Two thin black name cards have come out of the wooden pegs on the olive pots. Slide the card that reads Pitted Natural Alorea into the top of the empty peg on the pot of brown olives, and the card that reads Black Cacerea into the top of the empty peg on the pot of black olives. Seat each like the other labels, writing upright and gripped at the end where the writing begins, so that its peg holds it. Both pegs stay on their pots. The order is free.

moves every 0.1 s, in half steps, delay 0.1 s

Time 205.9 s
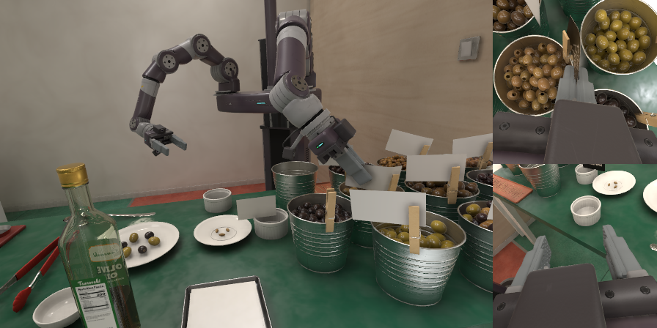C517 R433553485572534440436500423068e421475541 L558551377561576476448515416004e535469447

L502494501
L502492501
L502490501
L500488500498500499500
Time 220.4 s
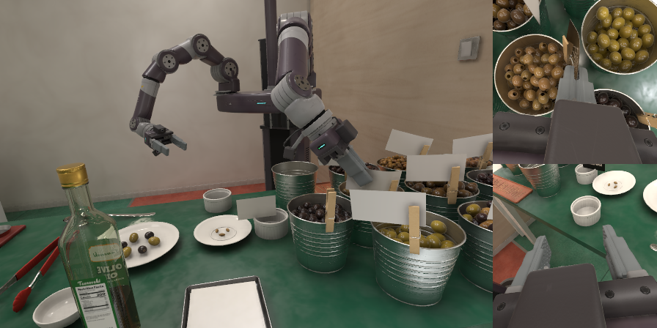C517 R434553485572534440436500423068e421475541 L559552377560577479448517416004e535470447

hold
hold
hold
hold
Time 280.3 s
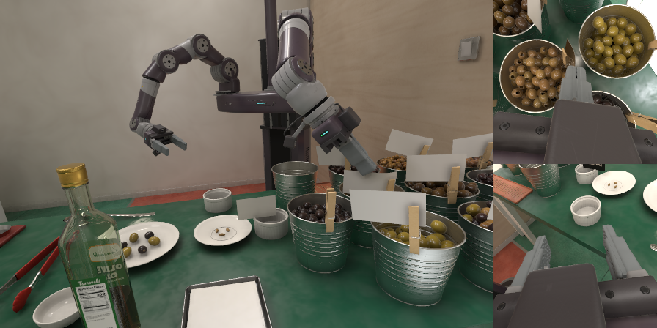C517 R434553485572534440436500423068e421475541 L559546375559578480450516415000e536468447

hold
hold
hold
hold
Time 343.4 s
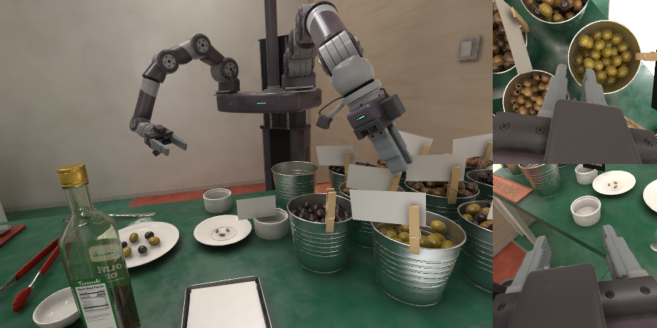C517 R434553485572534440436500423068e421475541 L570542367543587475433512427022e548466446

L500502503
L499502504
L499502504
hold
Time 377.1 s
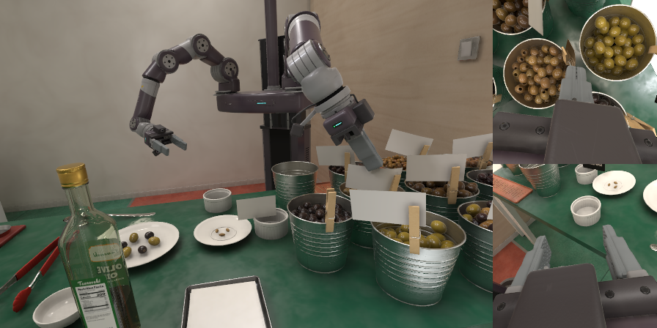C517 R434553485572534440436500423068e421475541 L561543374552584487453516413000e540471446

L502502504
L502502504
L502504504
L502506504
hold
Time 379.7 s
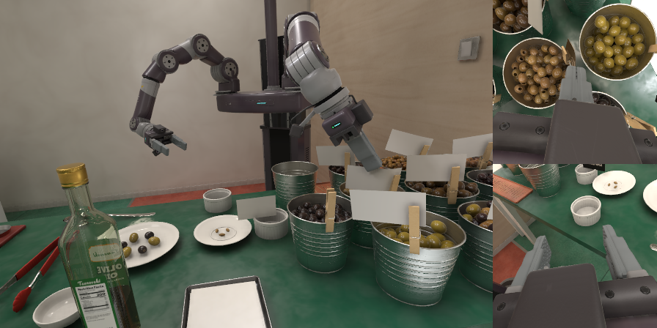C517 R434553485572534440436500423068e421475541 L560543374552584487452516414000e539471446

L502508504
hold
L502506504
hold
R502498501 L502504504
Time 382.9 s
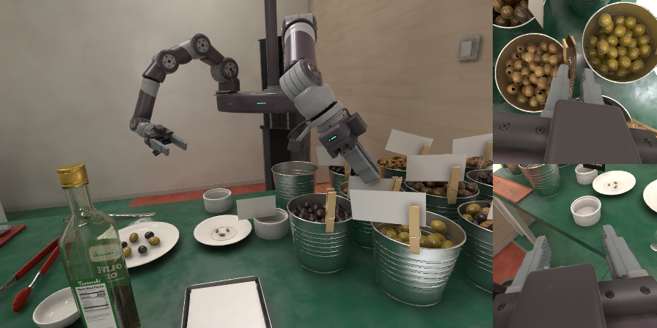C517 R434553485572534440436500423068e421475541 L560549376556581484456513411018e538472446

L502512504
hold
hold
hold
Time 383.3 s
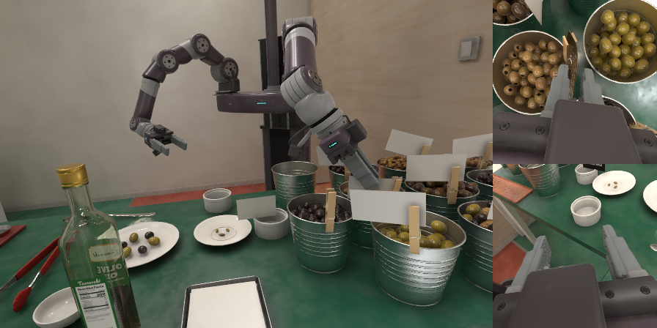C517 R434553485572534440436500423068e421475541 L561552376556581484456513411018e538473446

hold
hold
hold
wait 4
L500496503500500500482
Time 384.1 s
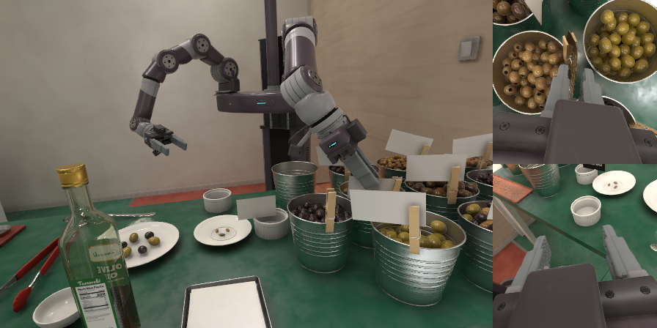C517 R434553485572534440436500423068e421475541 L561552376556581484456513411018e538473446

hold
hold
L500498503
hold
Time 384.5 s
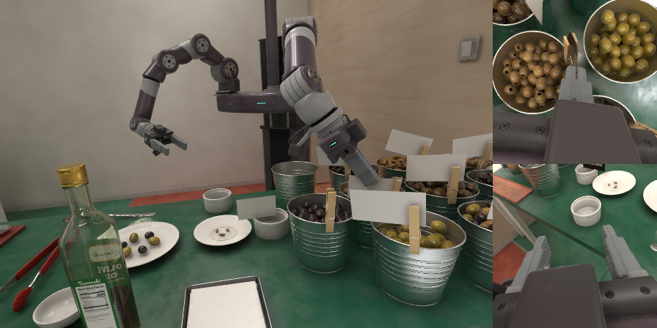C517 R434553485572534440436500423068e421475541 L561552376556581484456513411000e538473446

hold
hold
hold
hold
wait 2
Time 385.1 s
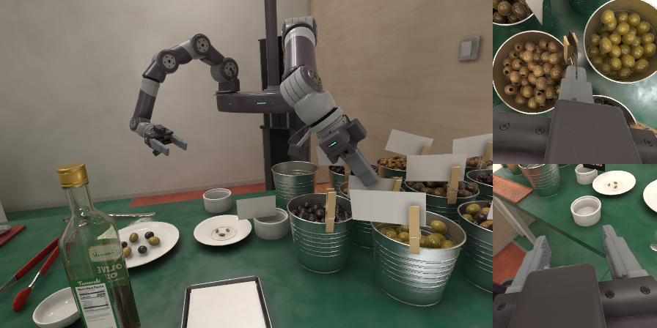C517 R434553485572534440436500423068e421475541 L561552376556581484456513411000e538473446

hold
hold
hold
hold
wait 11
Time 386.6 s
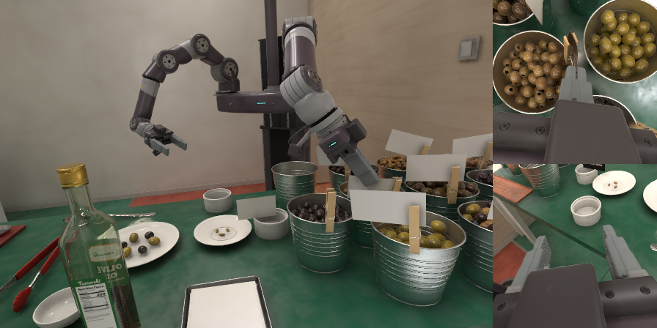C517 R434553485572534440436500423068e421475541 L561552376556581484456513411000e538473446

hold
hold
hold
hold
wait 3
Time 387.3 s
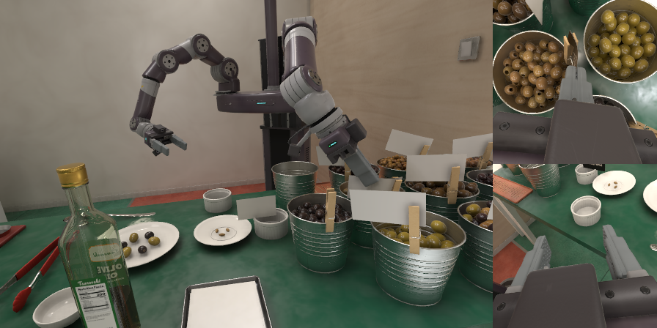C517 R434553485572534440436500423068e421475541 L561552376556581484456513411000e538473446

hold
hold
hold
L500498503500500500512
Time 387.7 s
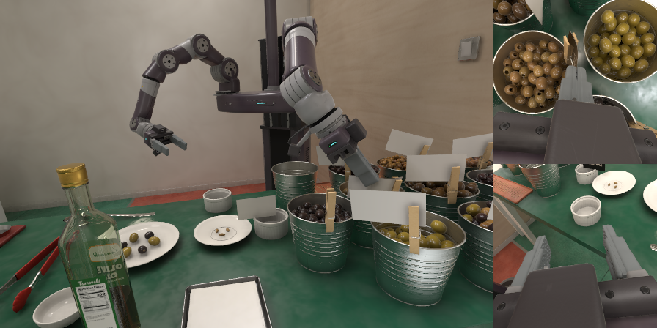C517 R434553485572534440436500423068e421475541 L561552376556581484456513411000e538473446

hold
hold
hold
hold
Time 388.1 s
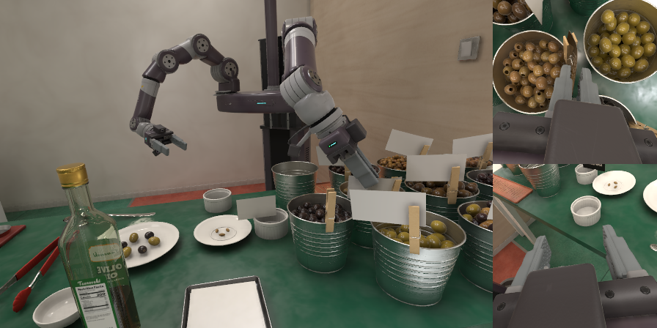C517 R434553485572534440436500423068e421475541 L561552376556581485456514411012e538473446

hold
L502498501500500500497
hold
L500498503500500500497
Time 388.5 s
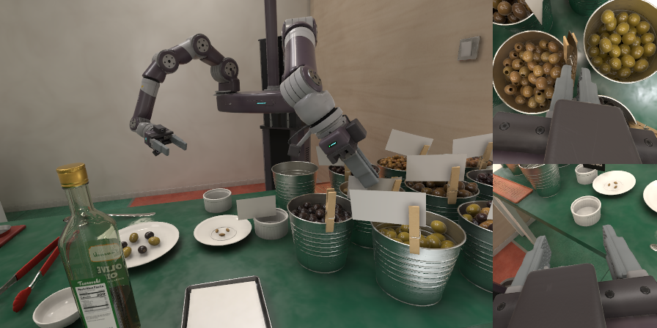C517 R434553485572534440436500423068e421475541 L561552376556581485456514411009e538474446

hold
L500496503499502502497
hold
L500498503500500500500
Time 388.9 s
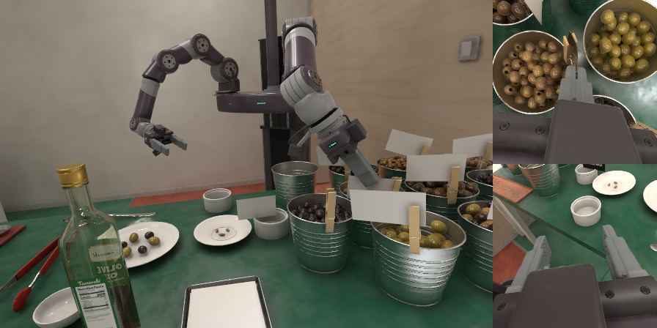C517 R434553485572534440436500423068e421475541 L561552376556581484456513411001e538473446

hold
hold
hold
hold
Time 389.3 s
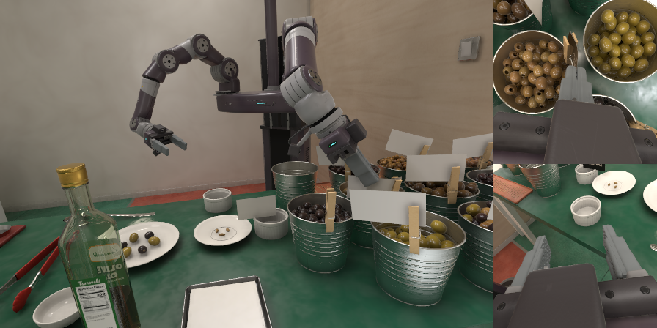C517 R434553485572534440436500423068e421475541 L561552376556581484456514411000e538473446

hold
hold
hold
hold
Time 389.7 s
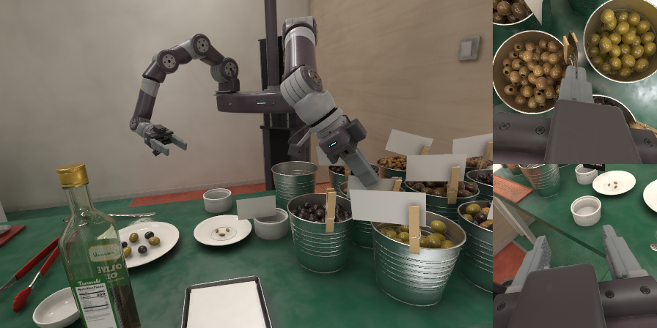C517 R434553485572534440436500423068e421475541 L561552376556581484456514411000e538473446

hold
hold
hold
hold
hold
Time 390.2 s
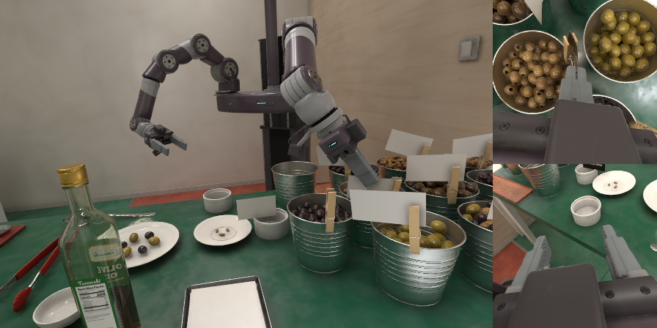C517 R434553485572534440436500423068e421475541 L561552376556581484456514411000e538473446

hold
hold
hold
hold
hold
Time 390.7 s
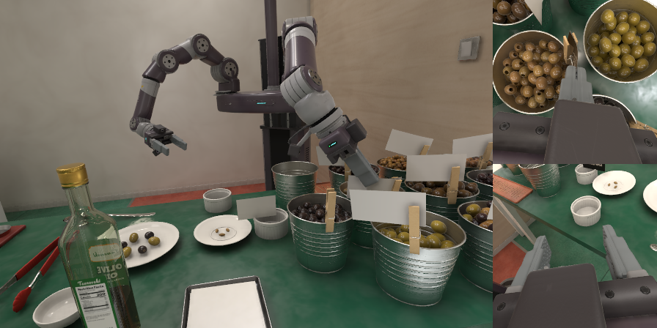C517 R434553485572534440436500423068e421475541 L561552376556581484456514411000e538473446

hold
hold
hold
hold
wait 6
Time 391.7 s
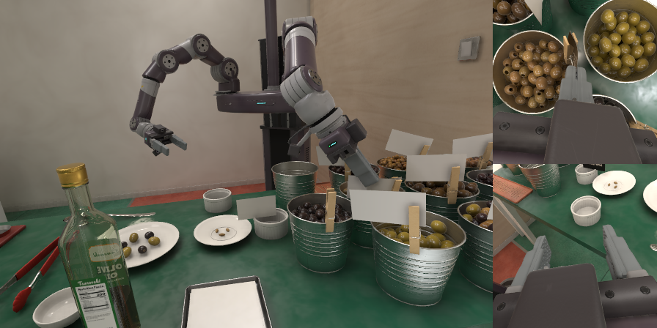C517 R434553485572534440436500423068e421475541 L561552376556581484456514411000e538473446

hold
hold
hold
hold
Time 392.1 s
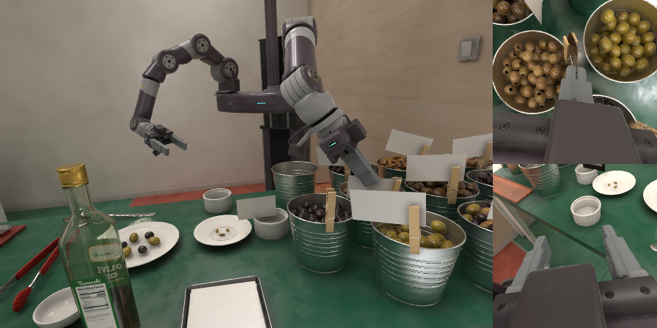C517 R434553485572534440436500423068e421475541 L561552376556581484456514411000e538473446

hold
hold
hold
hold
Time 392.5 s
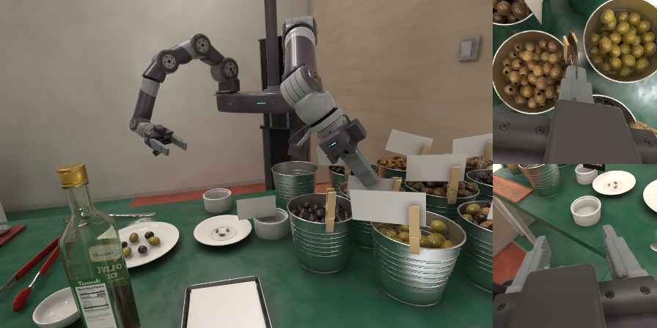C517 R434553485572534440436500423068e421475541 L561552376556581484456514411000e538473446

hold
hold
hold
hold
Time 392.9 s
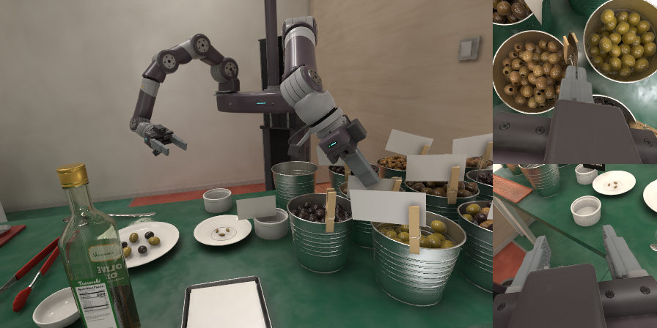C517 R434553485572534440436500423068e421475541 L561552376556581484456514411000e538473446

hold
hold
hold
hold
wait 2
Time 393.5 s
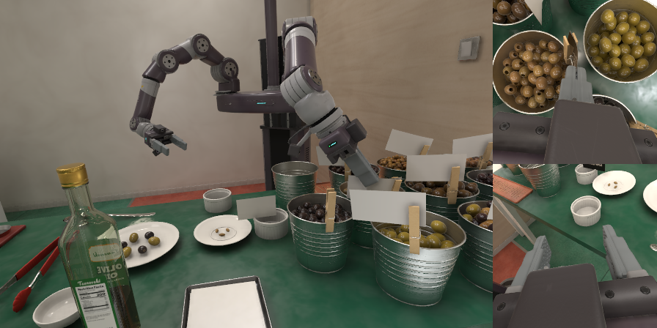C517 R434553485572534440436500423068e421475541 L561552376556581484456514411000e538473446

hold
hold
hold
hold
hold
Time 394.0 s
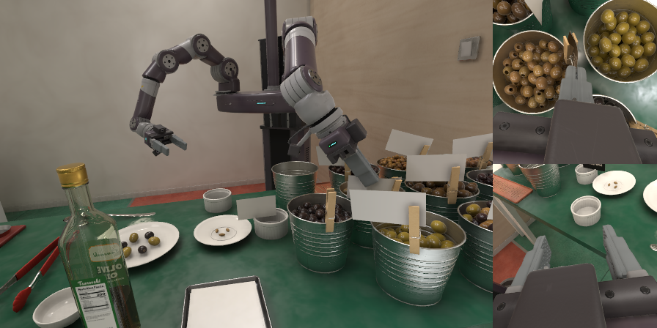C517 R434553485572534440436500423068e421475541 L561552376556581484456514411000e538473446

hold
hold
hold
hold
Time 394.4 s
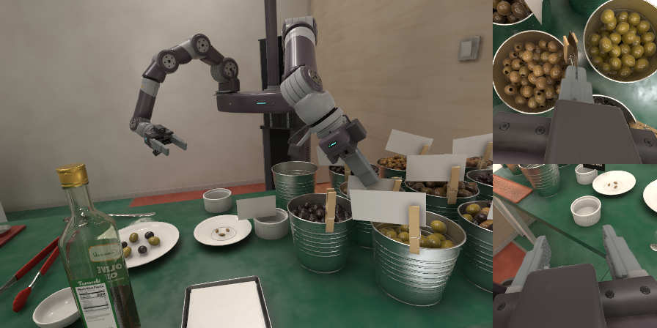C517 R434553485572534440436500423068e421475541 L561552376556581484456514411000e538473446

hold
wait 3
L499496502
L496496502
L493496502502502501500
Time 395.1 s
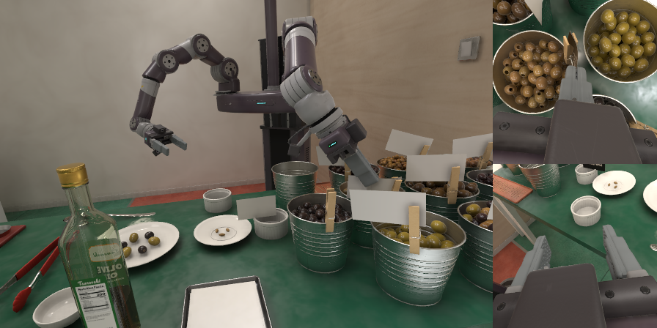C517 R434553485572534440436500423068e421475541 L560552376556581484456514411000e538473446

L493496502
L493494502502502501500
hold
L496496502
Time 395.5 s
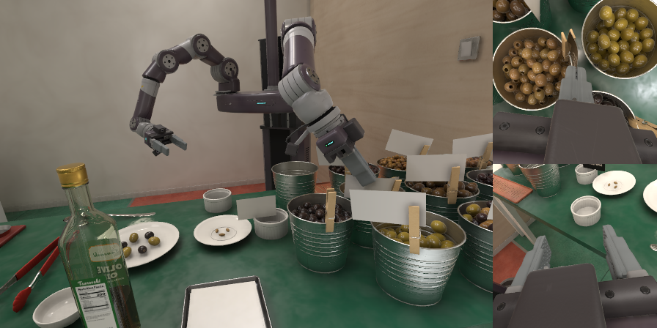C517 R434553485572534440436500423068e421475541 L559551376555582485455514412000e537473446

L496496502502500501500
hold
hold
hold
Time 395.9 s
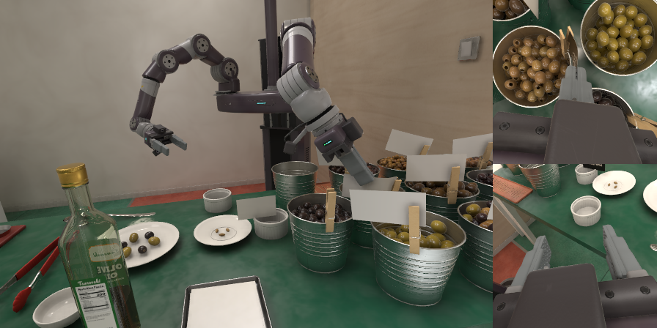C517 R434553485572534440436500423068e421475541 L558551376555582485454515412000e537474446

hold
hold
hold
hold
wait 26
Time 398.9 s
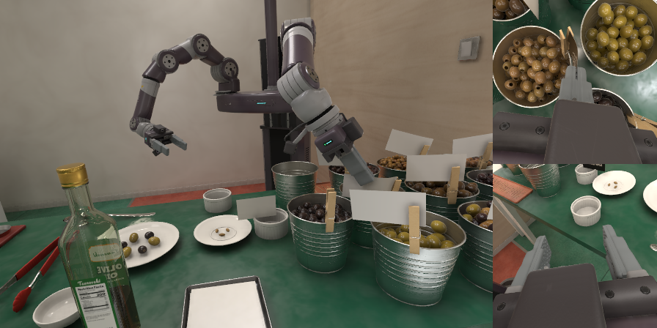C517 R434553485572534440436500423068e421475541 L558551376555582485454515412000e537474446

hold
hold
hold
hold
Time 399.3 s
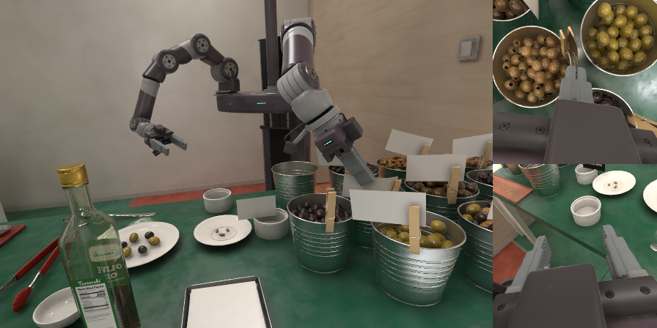C517 R434553485572534440436500423068e421475541 L558551376555582485454515412000e537474446

hold
hold
hold
hold
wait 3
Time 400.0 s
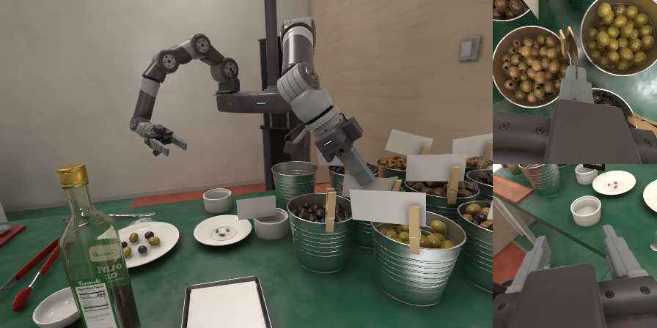C517 R434553485572534440436500423068e421475541 L558551376555582485454515412000e537474446

hold
hold
hold
hold
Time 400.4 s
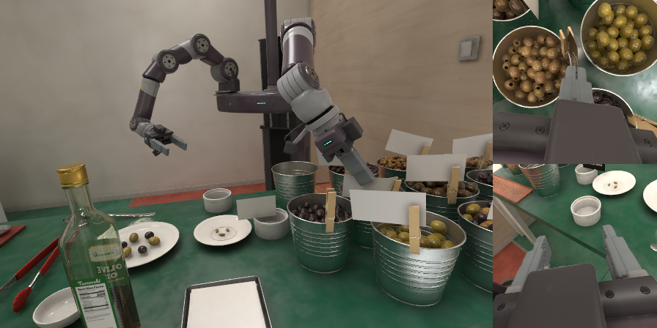C517 R434553485572534440436500423068e421475541 L558551376555582485454515412000e537474446

hold
hold
L500494503500502500500
L500492503503502500500
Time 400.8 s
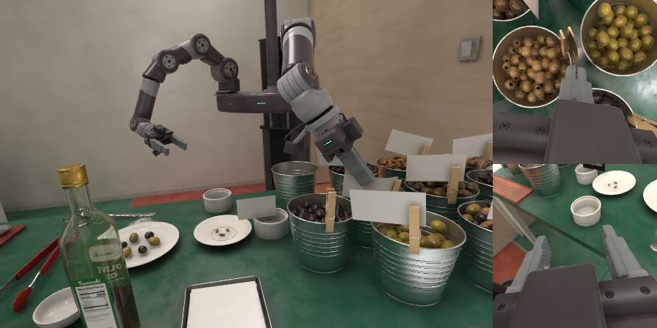C517 R434553485572534440436500423068e421475541 L558551376555582485454515412000e537474446

L502488501
L504484501500500503500
L504482501500500506500
L504480501500500506500
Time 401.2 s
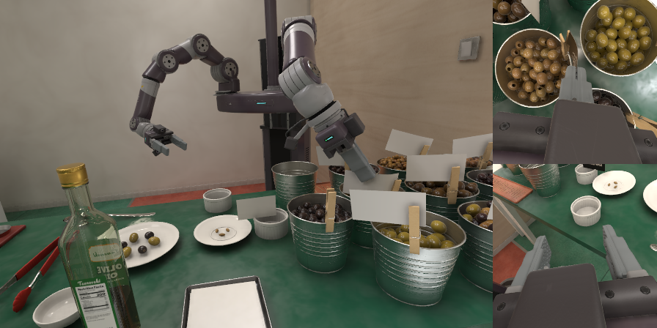C517 R434553485572534440436500423068e421475541 L558549375554583486453515413000e537473446

L506480500502500504500
L507482501500500506500
L510486504500500506500
L512490505500500506500
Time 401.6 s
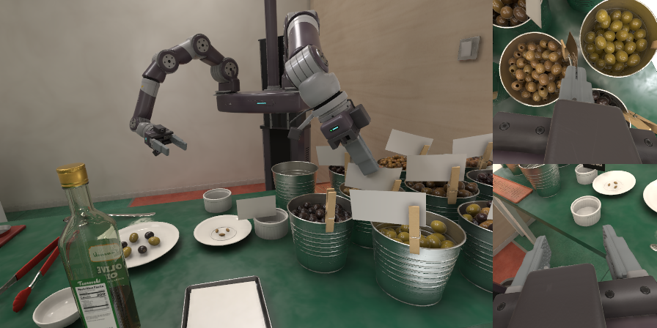C517 R434553485572534440436500423068e421475541 L560545375550585486452514413000e539470446

L510496504
L506500502
L502504504
L500506506
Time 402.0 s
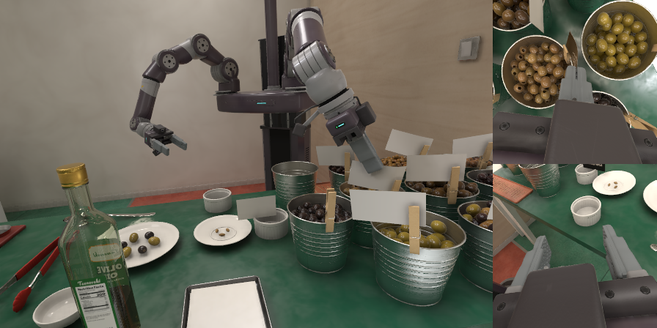C517 R434553485572534440436500423068e421475541 L561545375548586487452513413000e541468446

L500504506
L500504503
L500502503
L500502503
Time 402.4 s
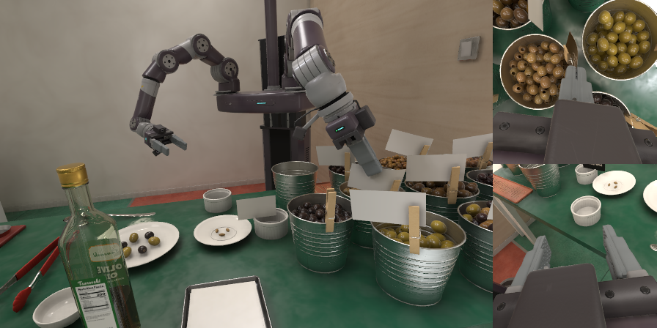C517 R434553485572534440436500423068e421475541 L561547375549586487452513413000e541469446

hold
hold
hold
hold
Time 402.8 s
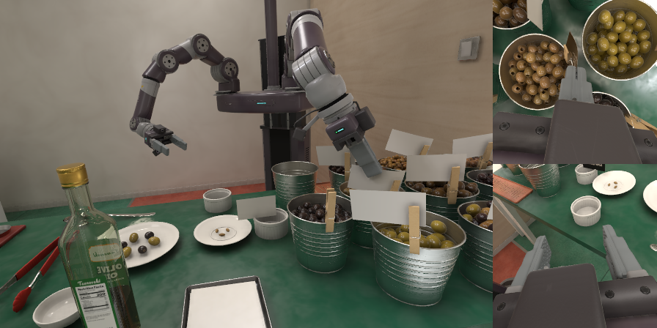C517 R434553485572534440436500423068e421475541 L561547375549586487452513413000e541469446

hold
hold
hold
hold
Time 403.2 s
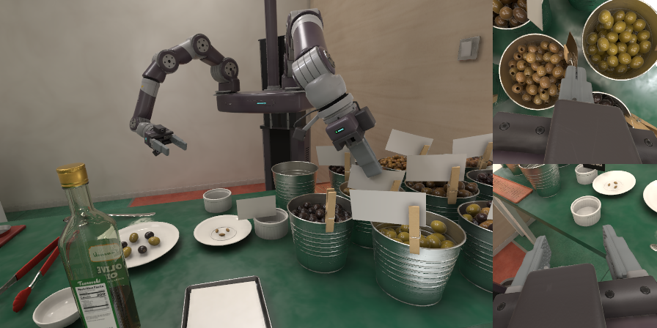C517 R434553485572534440436500423068e421475541 L561547375549586487452513413000e541469446

hold
L500496503499500502526
hold
L500498503500500500500
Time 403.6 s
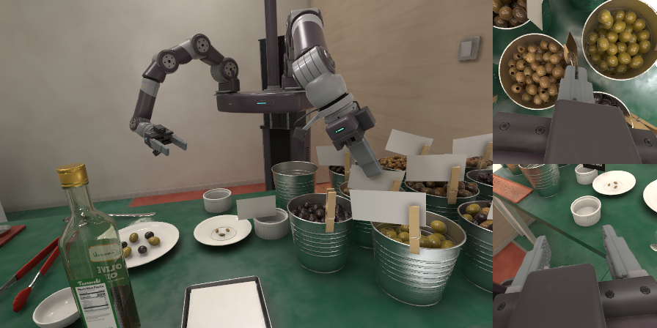C517 R434553485572534440436500423068e421475541 L561547375548587486452513413018e541469446

hold
hold
hold
hold
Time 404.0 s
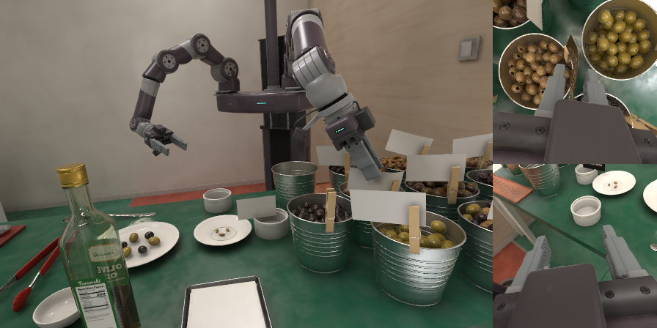C517 R434553485572534440436500423068e421475541 L561547375548587486452513413026e541469446

hold
hold
hold
hold
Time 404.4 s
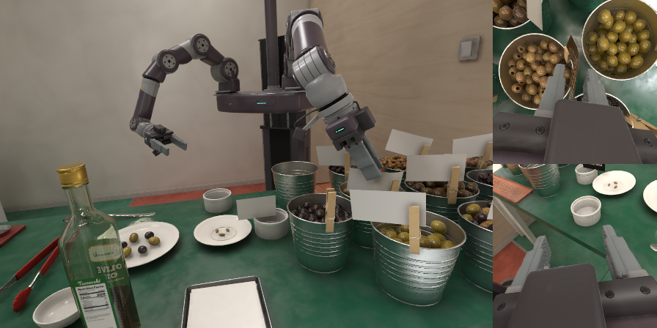C517 R434553485572534440436500423068e421475541 L561547375548587486452513413026e541469446

hold
hold
hold
hold
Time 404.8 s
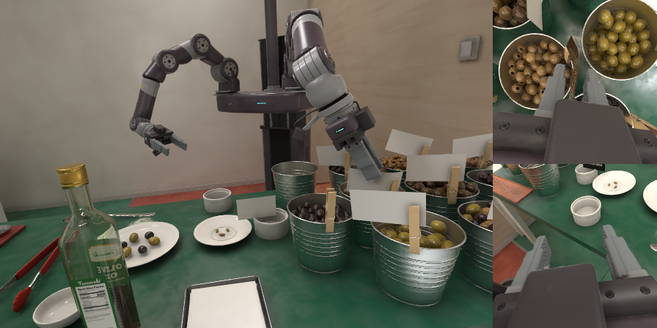C517 R434553485572534440436500423068e421475541 L561547375548587486452513413026e541469446

hold
hold
hold
hold
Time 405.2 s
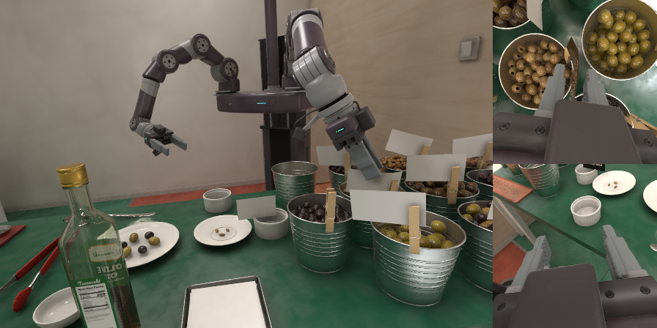C517 R434553485572534440436500423068e421475541 L561547375548587486452513413026e541469446

hold
hold
hold
hold
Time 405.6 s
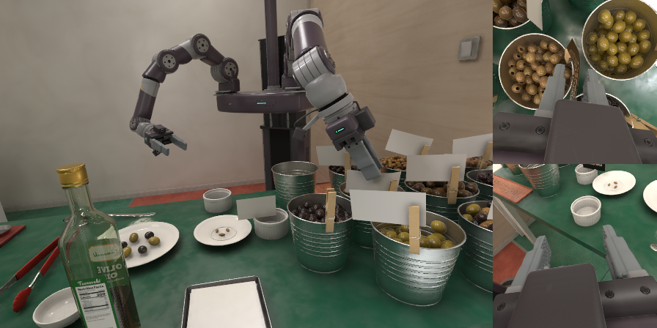C517 R434553485572534440436500423068e421475541 L561547375548587486452513413026e541469446

hold
hold
hold
hold
